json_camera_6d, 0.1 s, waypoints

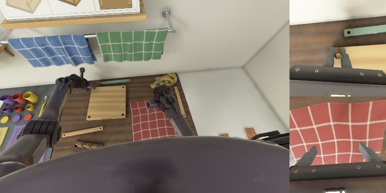R 84 80 775, 0 50 87, 99 -12 7, 110. L -389 -73 881, 3 7 100, 100 7 -3, 15. Base. Head -8 60. Camera 1557, 0 -50 -87
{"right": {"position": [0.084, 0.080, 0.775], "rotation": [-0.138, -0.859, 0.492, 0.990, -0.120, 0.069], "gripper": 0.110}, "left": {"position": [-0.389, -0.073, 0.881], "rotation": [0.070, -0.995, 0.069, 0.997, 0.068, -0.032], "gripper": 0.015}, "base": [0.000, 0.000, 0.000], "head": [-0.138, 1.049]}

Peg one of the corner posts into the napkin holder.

{"right": {"position": [0.084, 0.080, 0.776], "rotation": [-0.138, -0.859, 0.492, 0.990, -0.119, 0.069], "gripper": 0.110}, "left": {"position": [-0.389, -0.068, 0.890], "rotation": [0.070, -0.995, 0.071, 0.997, 0.069, -0.023], "gripper": 0.000}, "base": [0.000, 0.000, 0.000], "head": [-0.138, 1.045]}
